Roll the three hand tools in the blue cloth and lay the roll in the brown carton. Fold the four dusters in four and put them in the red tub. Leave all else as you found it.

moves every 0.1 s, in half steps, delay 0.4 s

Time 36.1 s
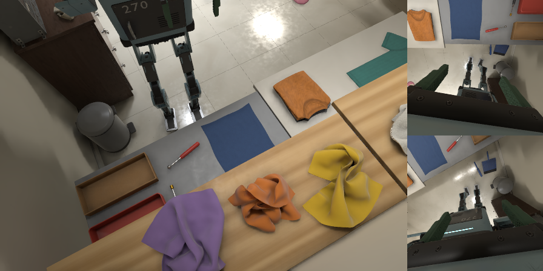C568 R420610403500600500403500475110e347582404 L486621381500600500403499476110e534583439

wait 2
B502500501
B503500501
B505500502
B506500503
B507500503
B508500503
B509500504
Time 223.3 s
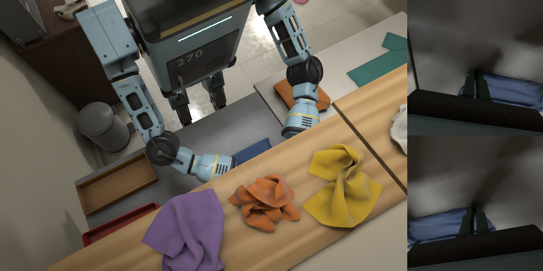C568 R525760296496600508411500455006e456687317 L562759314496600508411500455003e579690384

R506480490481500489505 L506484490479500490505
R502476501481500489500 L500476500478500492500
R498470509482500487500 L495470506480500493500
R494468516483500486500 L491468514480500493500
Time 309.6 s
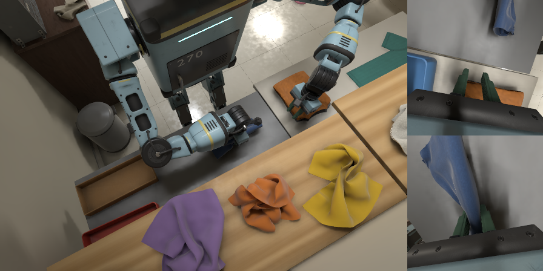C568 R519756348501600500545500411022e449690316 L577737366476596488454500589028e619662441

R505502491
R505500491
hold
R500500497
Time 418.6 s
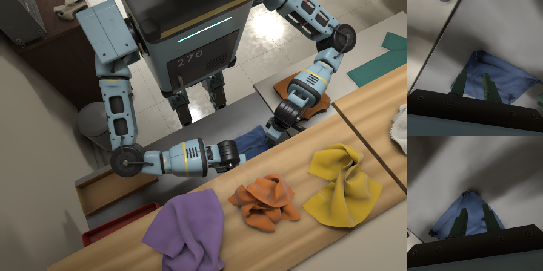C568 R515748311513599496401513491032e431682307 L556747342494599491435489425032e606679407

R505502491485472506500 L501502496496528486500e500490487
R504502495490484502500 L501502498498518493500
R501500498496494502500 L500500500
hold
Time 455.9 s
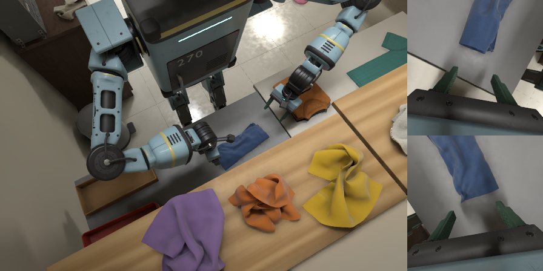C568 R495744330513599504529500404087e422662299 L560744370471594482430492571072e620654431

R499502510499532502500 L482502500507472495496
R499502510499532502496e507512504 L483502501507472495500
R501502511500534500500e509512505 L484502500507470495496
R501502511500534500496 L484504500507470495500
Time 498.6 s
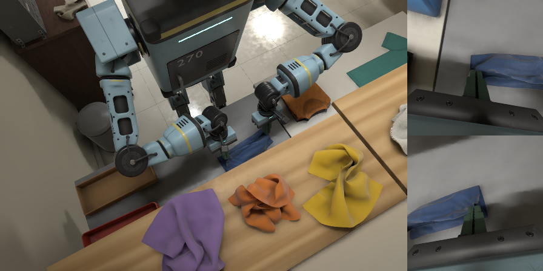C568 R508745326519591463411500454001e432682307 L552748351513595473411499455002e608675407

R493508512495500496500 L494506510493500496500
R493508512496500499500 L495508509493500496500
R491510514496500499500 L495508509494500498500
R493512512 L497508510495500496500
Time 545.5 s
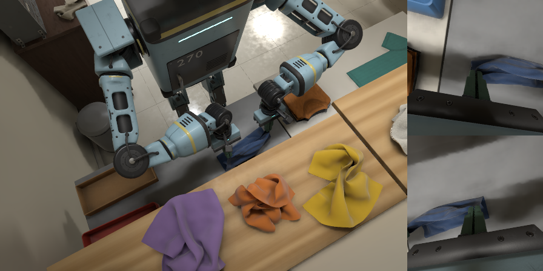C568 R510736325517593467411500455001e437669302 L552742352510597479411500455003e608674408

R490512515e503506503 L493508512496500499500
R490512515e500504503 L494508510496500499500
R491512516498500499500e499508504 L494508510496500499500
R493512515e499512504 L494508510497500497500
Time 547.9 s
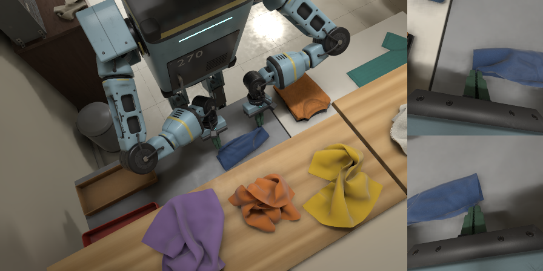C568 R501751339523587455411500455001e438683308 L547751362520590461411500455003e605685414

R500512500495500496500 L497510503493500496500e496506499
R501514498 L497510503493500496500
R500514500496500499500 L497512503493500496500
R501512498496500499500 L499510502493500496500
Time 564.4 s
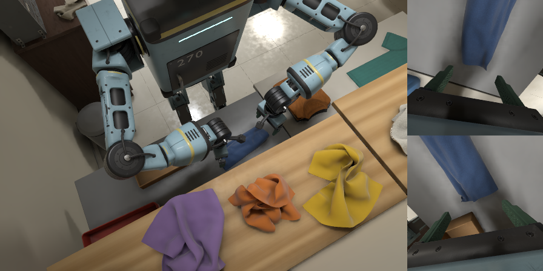C568 R500744330500600500527501404110e437658298 L552746359500600500442500582091e610659399

R501504498500494500500
hold
hold
R500512500500504500500 L497514497500504500500e493500489
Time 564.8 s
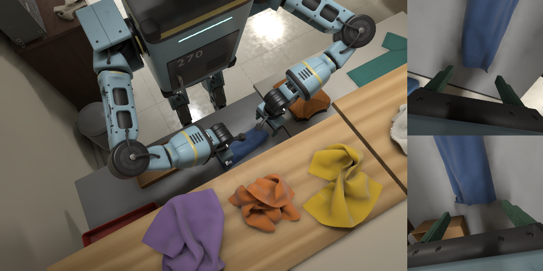C568 R502749328500600500552500415110e439659299 L552748358500600500442500582091e609660398

R502526501500506500500 L494526495500508500500
R502532501500506500500e510514506 L492530494500510500500
R503530503500506500500 L494530495500510500500
R503528503500506500500 L494530495498510499500
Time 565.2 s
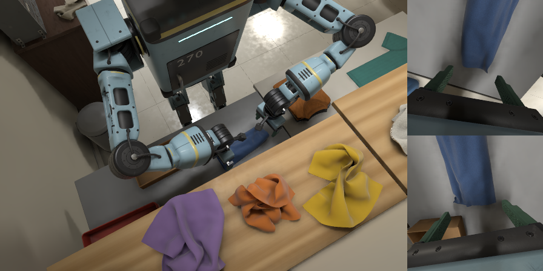C568 R502749327500600500554500416110e440659299 L552749358500600500443500582091e609660398

R502528501500506500500 L493528496500508500500
R500516500 L495516496500504500500
hold
L500500500
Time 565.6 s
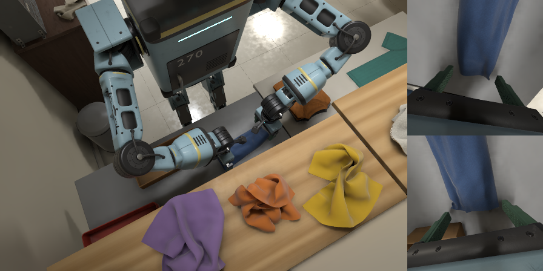C568 R503756328500600500550500414110e441662300 L550755357500600500449500586091e606663395

hold
R500502500
L500502500
R500504500 L500504500
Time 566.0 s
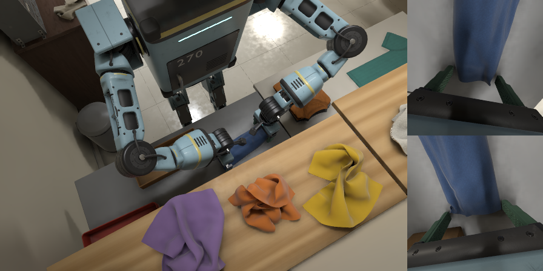C568 R503759328500600500548500412110e442665301 L549758356500600500451500587091e605665394

R502506501 L500504500
R500506500 L500504500
R500504500 L500506500
R500504500 L500506500
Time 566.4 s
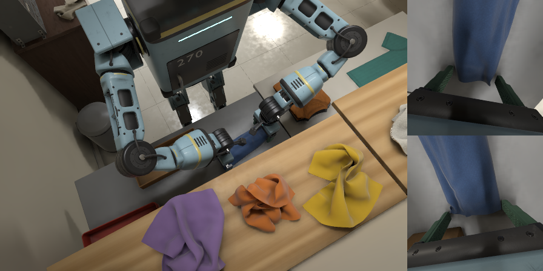C568 R503759328500600500548500413110e442665301 L549759356500600500451500587091e605665394

R500504500 L500506500
R500506500 L500504500
R500500500 L500498500
hold
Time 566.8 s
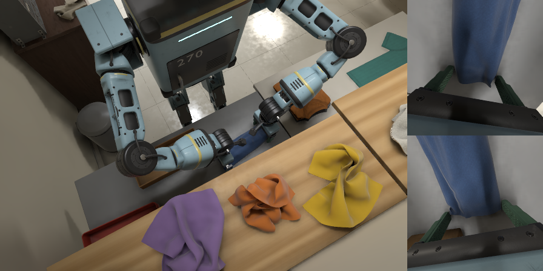C568 R503760328500600500548500412110e442666302 L549760356500600500451500587091e604666394

hold
hold
hold
hold
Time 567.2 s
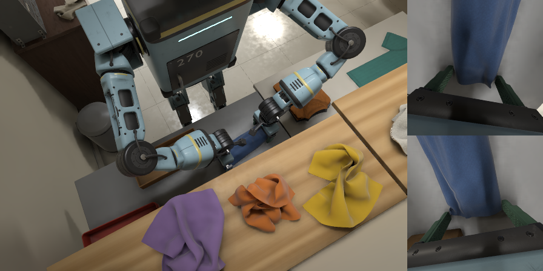C568 R503761328500600501549501413110e442666302 L549760356500600500451500587091e604666394

hold
R500502500 L498502499
hold
R500502500 L497502500
L497502500
R500502500 L498502499
hold
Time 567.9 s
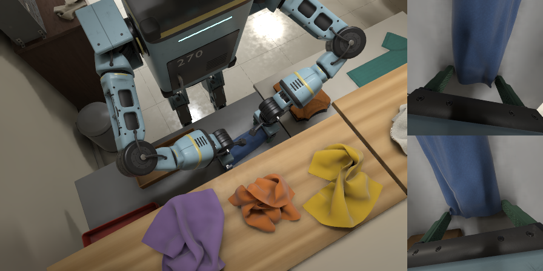C568 R503761328500600500548500412110e442666302 L549760356500600500451500587091e604666394

L500502500
hold
hold
R501502498500500500495 L500502500500500500495
R502502494
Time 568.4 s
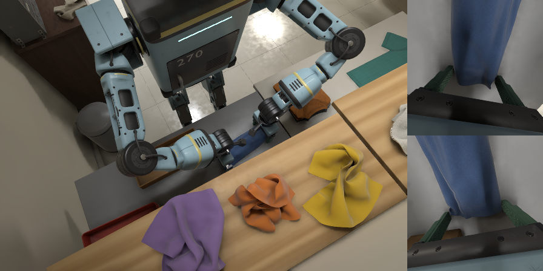C568 R503761328500600500548500413110e442666302 L549760356500600500451500587091e604666393

R505502491500500500495 L500502500500500500495
R506502487
R505502491498500499495 L500502500502500501495
hold
R501502498500500500495 L500502500500500500495
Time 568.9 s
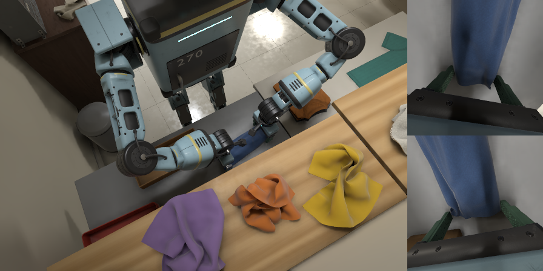C568 R503761328500600500549500413101e442666302 L549760356500600499451501587080e604667393

hold
R501502498498500499496
hold
hold
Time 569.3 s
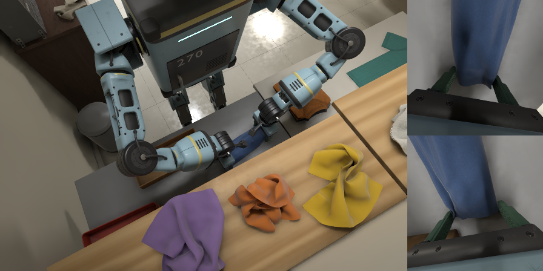C568 R504761326500600500549500413095e442666302 L549760356500600500451500587075e604666393

hold
R500502500500500500495 L500502500500500500495
R500502497
R502500494500500500495 L501502498500500500495
hold
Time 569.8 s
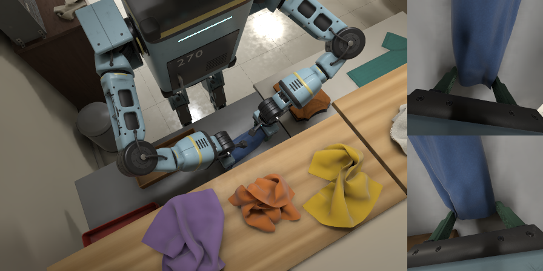C568 R504761326500600500549500413085e442666302 L549760356500600500451500587070e604667393

R503502497500500500495 L503502500500500500495
hold
R501502498500500500495 L500502500500500500495
hold
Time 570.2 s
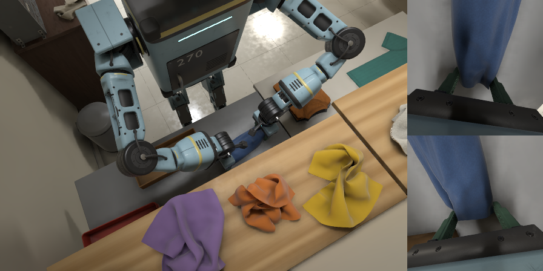C568 R504761325500600501549501413075e442666302 L549760356500600500451500587061e604667393

R500502500500500500495
hold
hold
R500502500500500500495 L500502500500500500495
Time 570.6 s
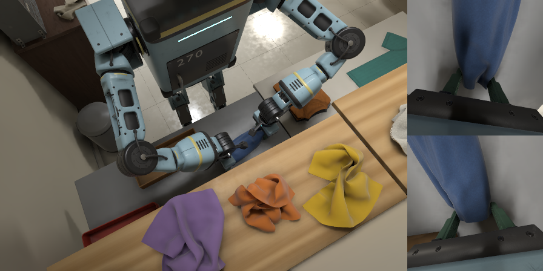C568 R505761325500600500549500413065e442666302 L549760356500600499451500587051e604667394

R500500500
R500500500500500500495 L500500500500500500495
R500502500
R500502500500500500495 L500502500500500500495
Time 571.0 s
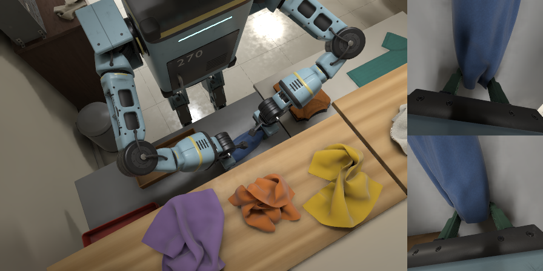C568 R505761325500600500549500413055e442666302 L549760356500600499451500587046e604667393

hold
R500502500500500500495 L500502500500500500495
hold
R500502500500500500495 L500502500500500500497
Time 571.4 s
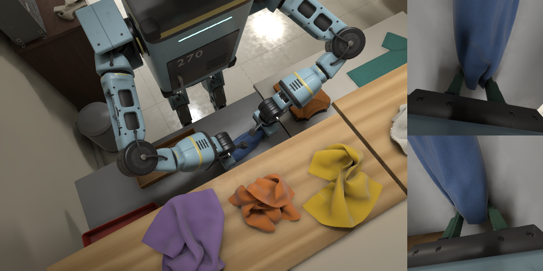C568 R505761325500600500549500413045e442666302 L549760356500600499451500587036e604667393

hold
hold
hold
hold
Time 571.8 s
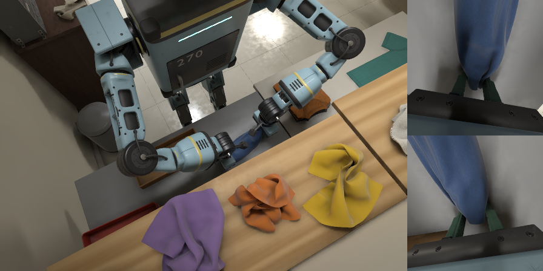C568 R505761325500600500549500413035e442666302 L549760356500600499451500587028e604667393

L500500500
L500500500500500500503
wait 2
L500500500500500500497
hold
L500500500500500500509
hold
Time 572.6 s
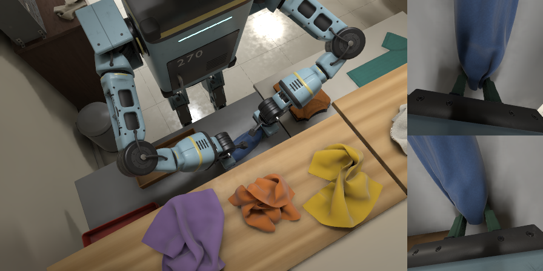C568 R505761325500600500549500413035e442666302 L549760356500600500451500587031e604667393

hold
R500502500500500500493 L500500500500500500493
R502502501 L500502500
R503502503500500500493 L500502500500500500493
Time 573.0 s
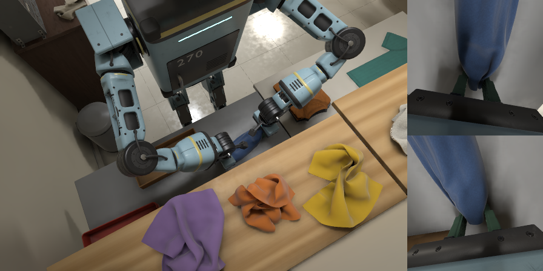C568 R505761325500600500549500413035e442666302 L549760356500600499451500587030e604667394

R504502501500500500493 L500504500500500500494
R504500501
R503500500500500500497
hold
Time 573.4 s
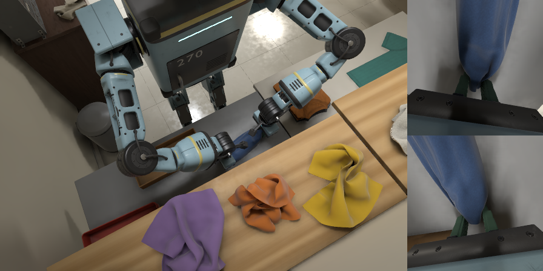C568 R505761325500600500549500413027e442666302 L549760356500600499451500587021e604667394

hold
R501500498500500500492 L500504500500500500492
hold
R500500500500500500496 L500504500500500500496
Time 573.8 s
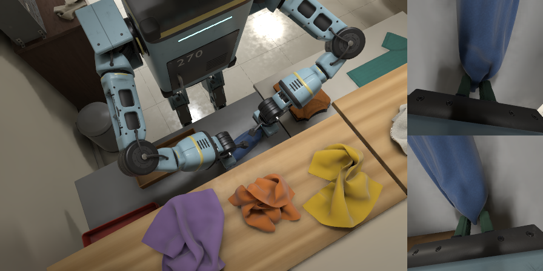C568 R505761326500600500549500413018e443666302 L549760356500600500451500587017e604667393

hold
R500502500500500500497
hold
L502504501500500500497
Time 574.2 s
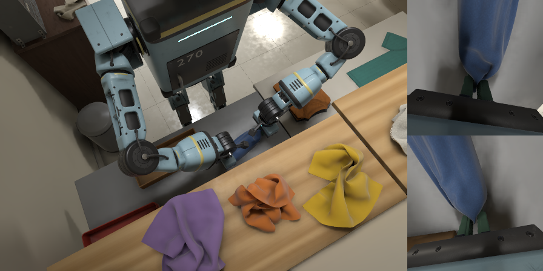C568 R505761325500600500549500413010e443666302 L549760356500600500451500587010e604667393

hold
hold
hold
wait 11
R500498500 L500500500
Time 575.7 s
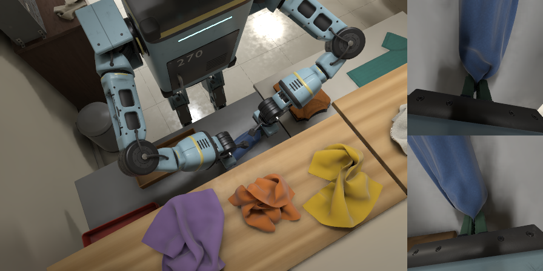C568 R505761326500600500549500413003e443666302 L549760356500600499451501587007e604667394

R500494500 L500496500
R500490500 L500494500
R502490501 L500492500
R502492501 L500492500
R502492501 L498492499
R502492501 L498492499503502500500
R502490501 L498492499
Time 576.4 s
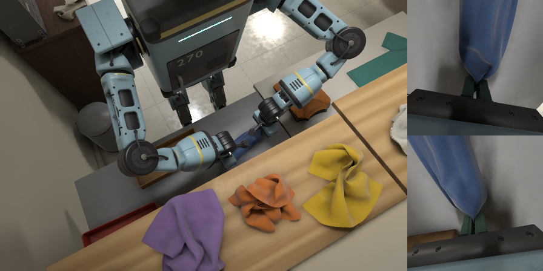C568 R505759326500600500549500413003e443666302 L549760356500600499451501587007e604666394

R500490500 L498492499500500500500
R500492500500502500500 L498492499
R502492501 L500494500
R502492501 L500494500
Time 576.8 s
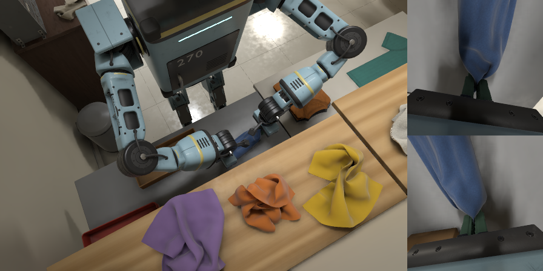C568 R506758326500600500549500413003e443665301 L549758356500600500452500588007e604665393

hold
hold
hold
hold
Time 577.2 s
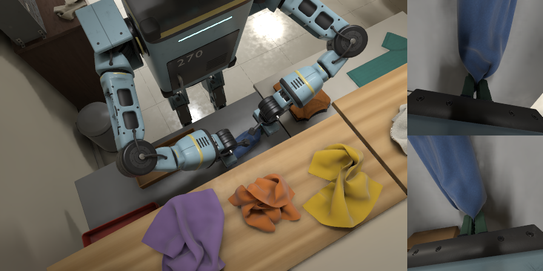C568 R506756326500600500548500412003e443664301 L548756356500600500452500588007e604665393

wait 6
R500484500 L500484500
R500470500 L500470500
R500464500 L500466500
R499468502 L500470500
R497468500 L498468499
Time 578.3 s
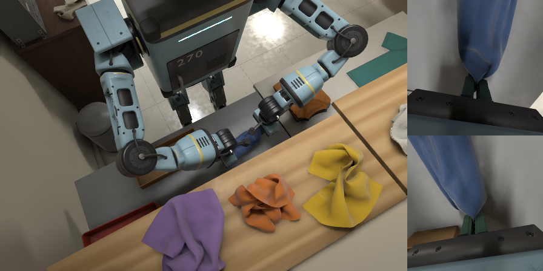C568 R506755326500600500548500412003e443663301 L548756356500600500452500588007e605664393

R493468499 L494468498
R488468498 L488468498
R484468500500500500500e485474493 L483468499
R478472498e482474493 L478474498
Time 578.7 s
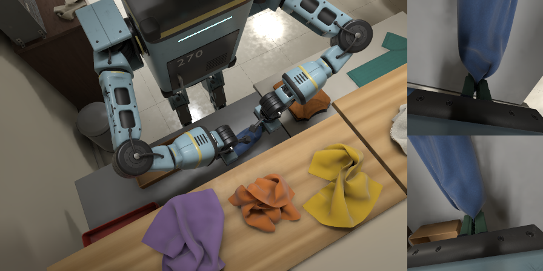C568 R506749326500600500548500412003e441660300 L548749356500600500452500588007e606661394

R476480498 L478480495
R474488499 L477488496e488492480
R474494499 L474492497
R474496499 L474496497
